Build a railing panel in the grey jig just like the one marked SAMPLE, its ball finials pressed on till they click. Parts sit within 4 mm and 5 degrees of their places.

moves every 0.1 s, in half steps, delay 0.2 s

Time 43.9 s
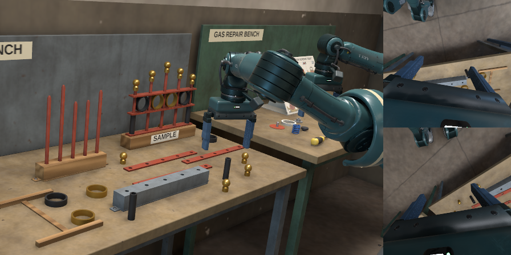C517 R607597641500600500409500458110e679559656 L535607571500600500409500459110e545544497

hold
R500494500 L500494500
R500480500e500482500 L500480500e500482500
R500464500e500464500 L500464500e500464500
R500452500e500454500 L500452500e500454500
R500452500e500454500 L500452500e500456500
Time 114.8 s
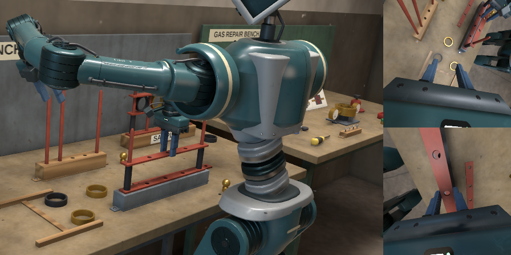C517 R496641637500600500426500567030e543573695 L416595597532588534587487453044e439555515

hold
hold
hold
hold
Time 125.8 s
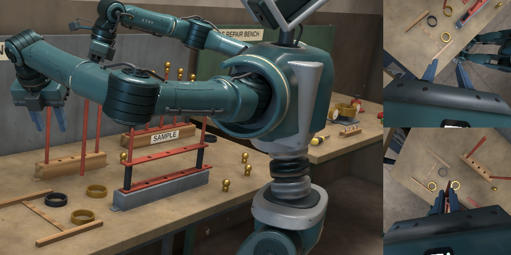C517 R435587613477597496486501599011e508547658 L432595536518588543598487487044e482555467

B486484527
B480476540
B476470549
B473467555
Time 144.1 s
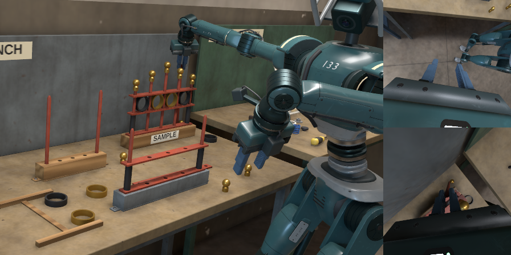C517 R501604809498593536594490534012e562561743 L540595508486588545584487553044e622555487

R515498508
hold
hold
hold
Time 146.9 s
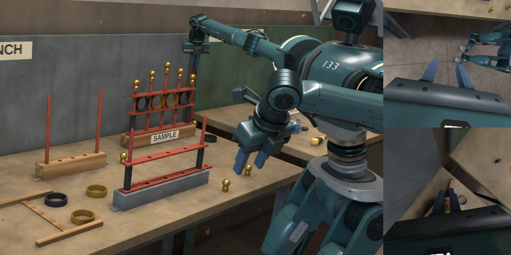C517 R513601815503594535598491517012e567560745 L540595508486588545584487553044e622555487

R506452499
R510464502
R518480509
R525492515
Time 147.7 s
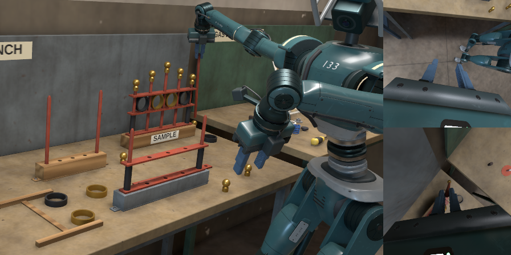C517 R518591816502594535598491517012e568559746 L540595508486588545584487553044e622555487

hold
R498492486500494500500
R500486476500488500500
R519472484500476500500
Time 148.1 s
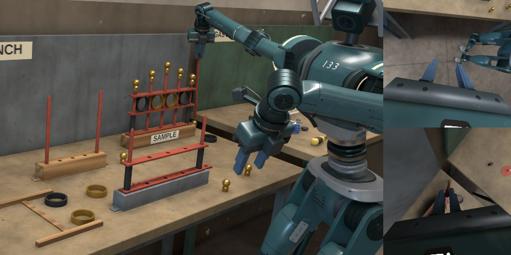C517 R517590815502594535598491519012e569559746 L540595508486588545584487553044e622555487

R536460496500464500500
R543450497500456500500
R540446487500456500500
R526452466500458500500e546504509
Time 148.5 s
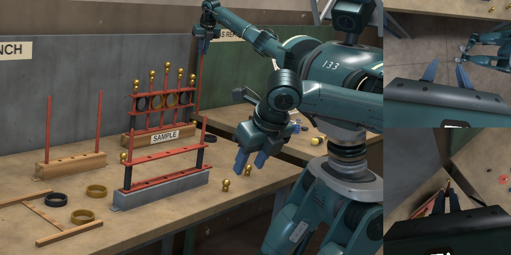C517 R523583813493594535590491542012e580559749 L540595508486588545584487553044e622555487

R509460440500462500500e545508505
R489472417500470500500e533512504
R476482403500476500500
R464490397500480500500e518494500
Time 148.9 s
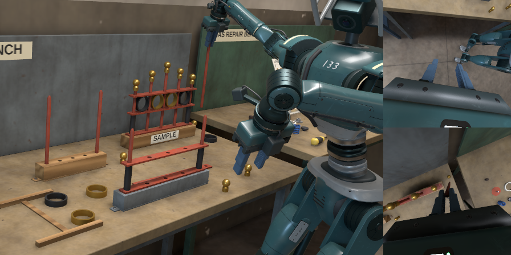C517 R525574801484594531576491565012e589560750 L540595508486588545584487553044e622554487

R460496397500484500500e511480499
R456504399500488500500e502484499
R452508401500492500500e479496499
R449508403498492501500
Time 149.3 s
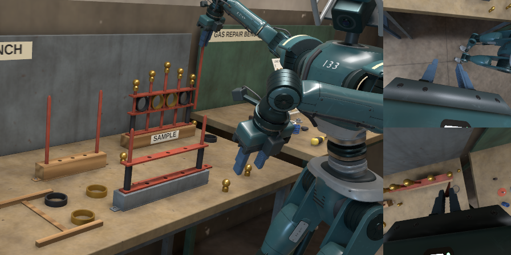C517 R516573780480593530567491574012e592558750 L540595507486588545584487553044e622555487

R448510405498492501500
R448512405500494500500
R446514406500494500500
R445516409
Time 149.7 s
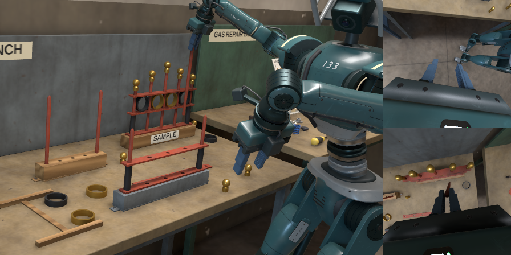C517 R505576760478594528563491577011e584558749 L540595507486588545584487553044e622555487

R446518411500496500500
R444520411502496499500
R444520411500496500500
R442520410498496501500
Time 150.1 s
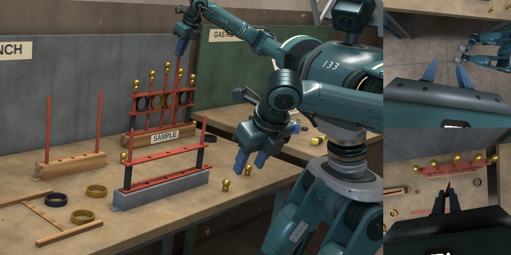C517 R492580741478594527560491579011e570559747 L540595508486588545584487553044e622555487

R442520412500496500500
R442522417e431506462 Le498500501
R449522427501498502500
R469510455
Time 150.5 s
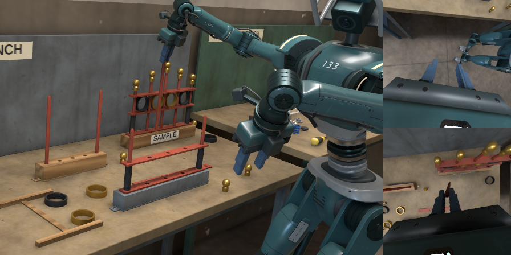C517 R479585722478594527558491581011e554561739 L540595507486588545584487553044e622555487

R490502485500498500500
R500498500
hold
B501501499
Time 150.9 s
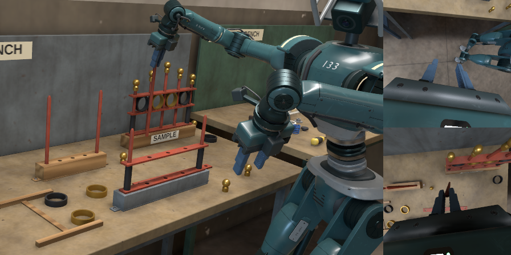C517 R475587716477594526557491582011e550562737 L540595508486588545584487553044e622555487

B504504491
B509508475
B515514458
B521519445
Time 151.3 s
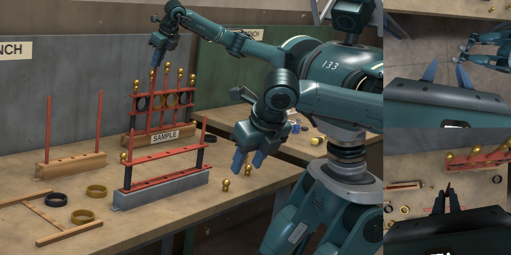C517 R477587719477594527560492580011e552562737 L536595508487588545586487550044e617555485

B524522437
B525522433
B524521435
B521518443
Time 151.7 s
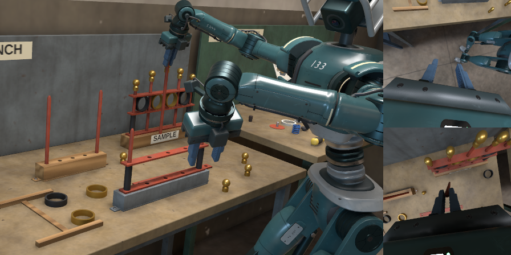C517 R490587732483594531573491568011e567562737 L509595514496588547593487534044e585555477

B516515456
B510509472
B505504487
B505504488
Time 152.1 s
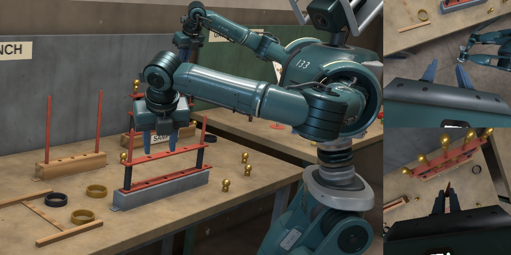C517 R501587741487594533582491557011e578562735 L490595523502588547597486521044e560555475

B510509475
B517514457
B523519444
B526522435
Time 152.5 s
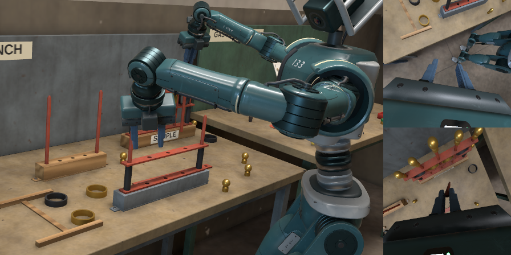C517 R508587746489594533586492551011e584562733 L481595528505588547598487514044e547555476

B527522433
B526521436
B523518445
B517514458
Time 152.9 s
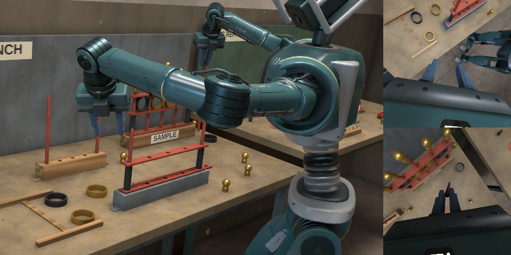C517 R525587754496594535594492533011e598562727 L457595546515588545599487494044e512555482

B510508475
B504504489
B505505487
B511511472
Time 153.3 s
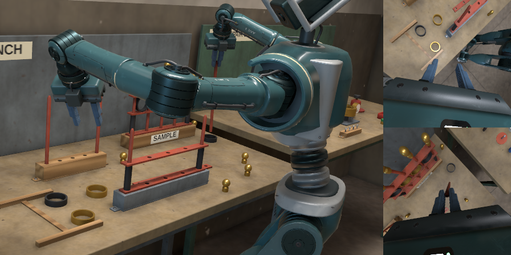C517 R534587757499594535596491525011e603562724 L447595556519588543598486486044e496555487

B519519454
B525524442
B528527435
B528527433
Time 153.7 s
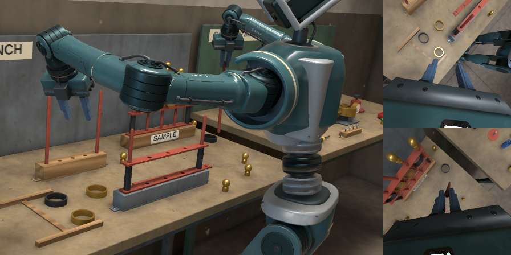C517 R545587758503594535599492513011e610562717 L435595569523588541596487474044e476555494

B527525436
B523521445
B517516459
B510510476
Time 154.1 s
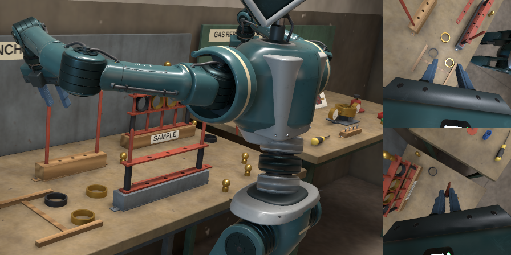C517 R562587758510594534599491495011e619562705 L419595592531588536589486456044e445555512

hold
hold
hold
hold
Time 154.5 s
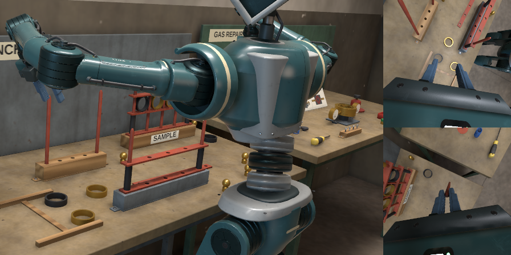C517 R566587757511594533599491490011e620562702 L416595598532588534587487453044e439555516

hold
R475502472500488500500
R452508446499472498500
R430518434497458499500
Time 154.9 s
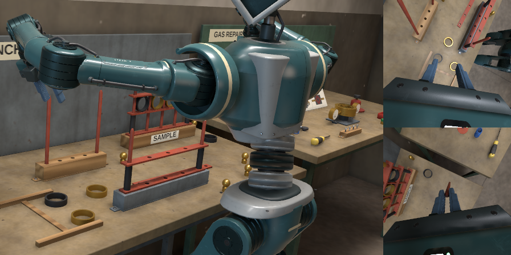C517 R564587755510594533599492494012e621562702 L416595598532588534587487453044e439555516

R418526435497450499500
R411530439497444499500
R410530441496442497500
R408526442496444500500
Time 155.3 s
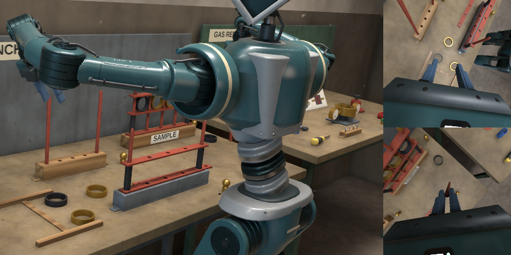C517 R550592743501594534597491523011e619563703 L416595598532588534587487453044e439555516

R406522443496444500500
R403514442497442499500e443506516
R403506440497444499500e436504515
R402496438497444499500e431502513
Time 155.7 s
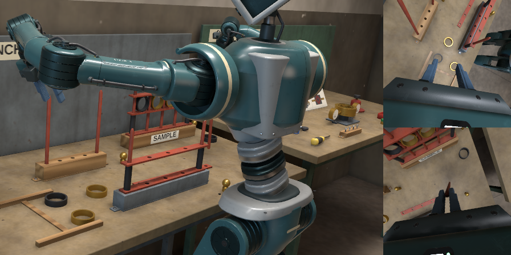C517 R527598730486595527575492566011e606566707 L416595598532588534587487453044e439555516

R404490435497446499500
R409480431497448499500
R416470427497450499500
R425462423498454501500
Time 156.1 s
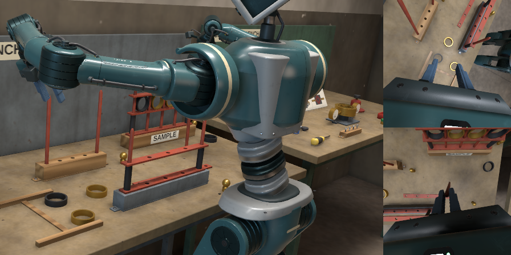C517 R506596716478596518542493590011e589566710 L416595598532588534587487453044e439555516

R435456416498456501500
R446452411498458501500
R456448408498460501500
R469446404497462499500
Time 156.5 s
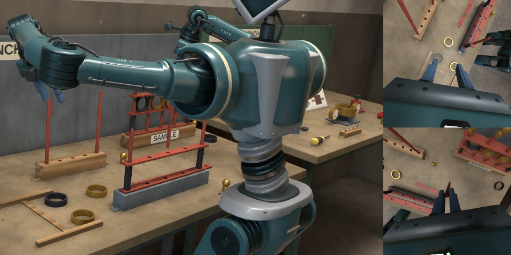C517 R491587699474596508510495599012e573563709 L416595598532588534587487453044e439555516

R481446400497464499500e450464484
R494448399498468501500e467454487
R504452396498468501500e471452485
R514456396498468501500
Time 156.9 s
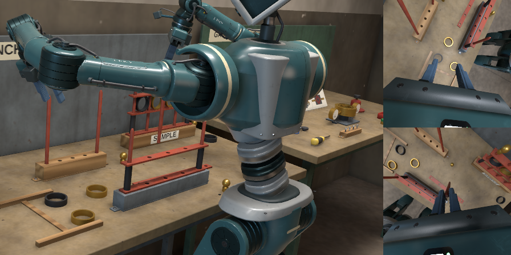C517 R486576678474596499483497599012e562555706 L416595598532588534587487453044e439555516

R522462394497470499500e474462483
R529466395497472499500e478456482
R535470397498472501500e477460480
R539476401498472501500
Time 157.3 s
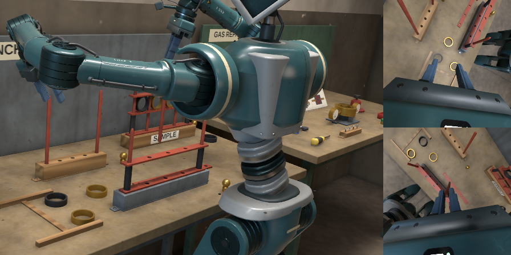C517 R489568655475596491462498592012e557546702 L416595598532588534587487453044e439555516

R537482411497474499500
R523498447499484498500
R507512483
R500512500
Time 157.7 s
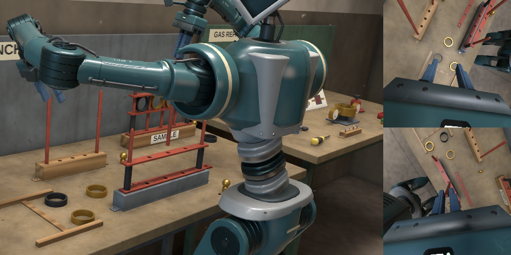C517 R496564637477596486446499584012e551542699 L416595597532588534587487453044e439555516

R499504503
hold
hold
hold
hold
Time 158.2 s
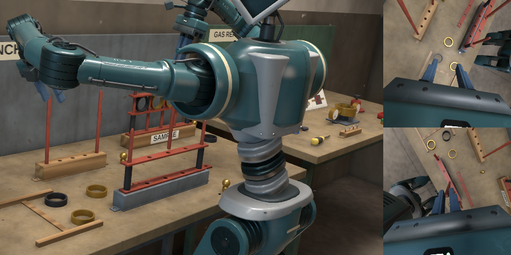C517 R496566637477596486446500584011e551543699 L416595598532588534587487453044e439555516

hold
R499506498
R499512498
R499514498
R500512500
R500512500
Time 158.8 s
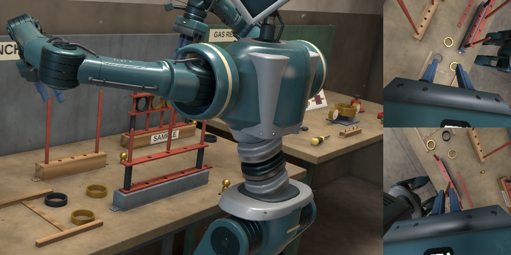C517 R496568636477596486446499584011e551544699 L416595598532588534587487453044e439555516

R500510500
hold
hold
hold
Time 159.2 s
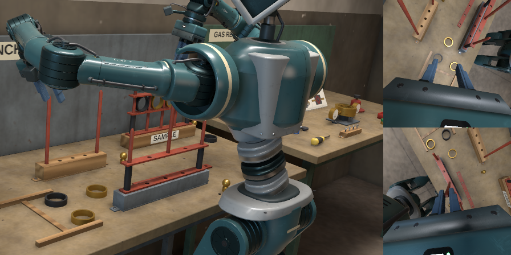C517 R496571636477596486446499584011e551545699 L416595598532588534587487453044e439555516

R500524500
R501550502
R502564504498500501500
R501562502
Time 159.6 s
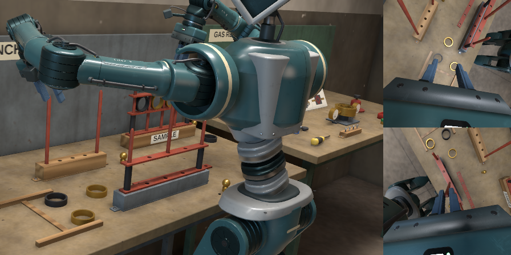C517 R496576637477596486446499584012e552548700 L416595597532588534587487453044e439555516

R501556502
R501546502
R501534502
R500524500
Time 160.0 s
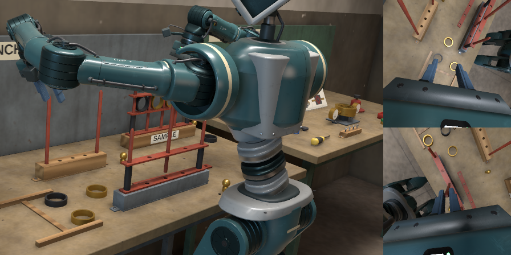C517 R496588637476596485446500584012e553556702 L416595598532588534587487453044e439555516

R500520500
R500516500
R500510500
R500502500
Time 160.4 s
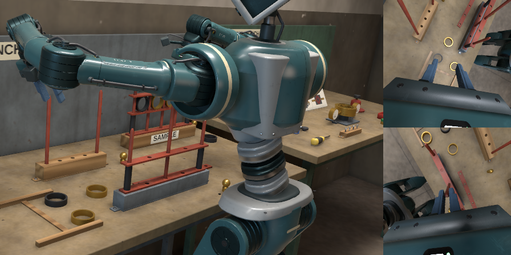C517 R496593637477596485446500584012e554558703 L416595598532588534587487453044e439555516

hold
hold
R500514500
R500530500
R500536500
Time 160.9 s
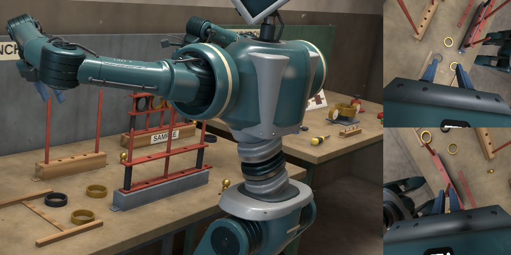C517 R496594637477596485446500584012e554559703 L416595598532588534587487453044e439555516

R500530500
R502524499
R502518499
hold
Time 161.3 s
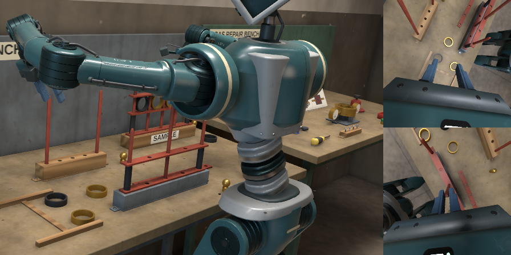C517 R496601637476596485446500584012e554563703 L416595598532588534587487453044e439555516

R501502502
hold
hold
R500500500500500500523
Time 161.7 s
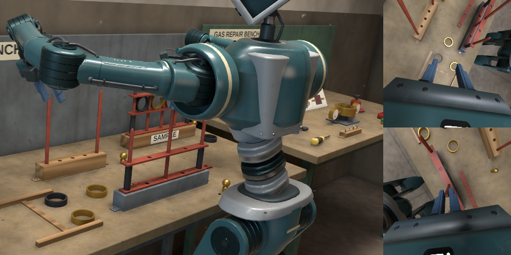C517 R496603637476596485446500584012e555564703 L416595598532588534587487453044e439555516

hold
hold
hold
hold
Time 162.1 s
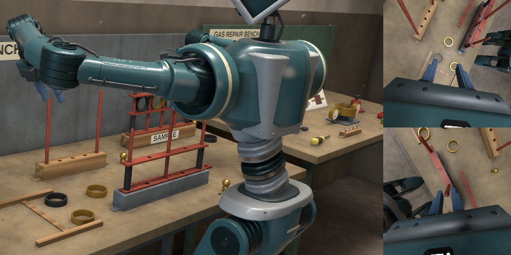C517 R496603637476596485446500584029e555564703 L416595598532588534587487453044e439555516

hold
hold
hold
hold
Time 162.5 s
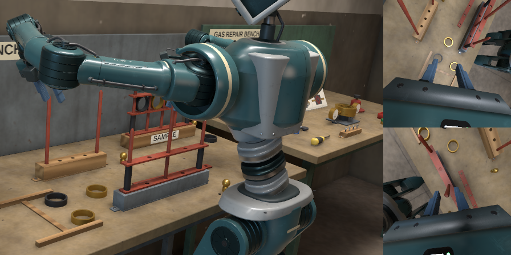C517 R496603637476596485446500584035e555564703 L416595598532588534587487453044e439555516

hold
R500472500 L491502528499506503492
R500446500 L481504558497514508500
R502446508500502500500 L474506584495524513500
R506462517500504500500 L467508593494530516500
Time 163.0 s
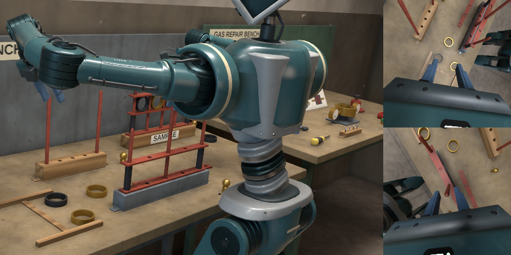C517 R496599637476596485446499584035e554561703 L415595601532589533586488450036e436554523

R516482543500508500500 L467508598495534518500
R524500568500510500500 L465508599494536520500
R531516587499512498500 L466506601494536520500
R535526596499512498500 L467508598493534519500
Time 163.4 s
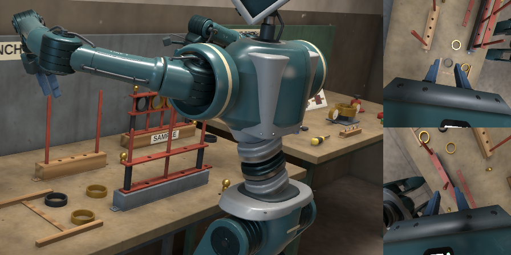C517 R498593643476596486450500587035e562560706 L409597621528593523574495432036e432551549

R536534598502514499500e600518519 L471506583494526516500
R535536596502514499500e602516513 L477504562497518512500
R533538593500512500500e593518504 L486502536499510507500
R534540594500512500500e588516498 L492502515500506504500e511494528
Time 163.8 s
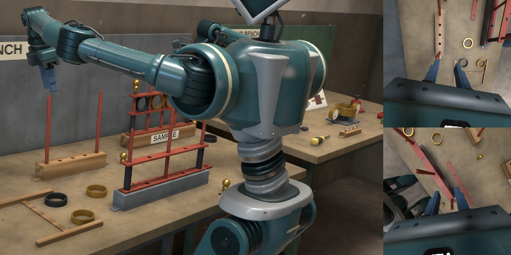C517 R506599664475596489458500591035e583564710 L403598641520597514557500418036e437551575

R534540594500512500500 L495500504e503494505
R534540594502512499500 Le500494500
R535542592501512497500
R533542593500512500500
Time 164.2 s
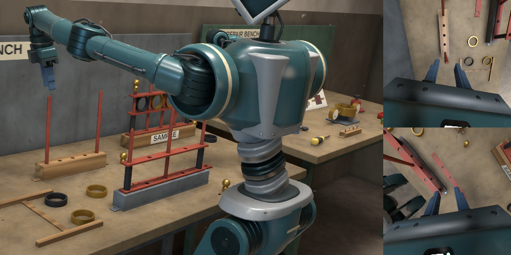C517 R514607684474596491466500594035e601567708 L402598644518597513554501416036e439551579

R534542594500512500500
R534542594502512499500
R533542593502512499500
R533542593500512500500
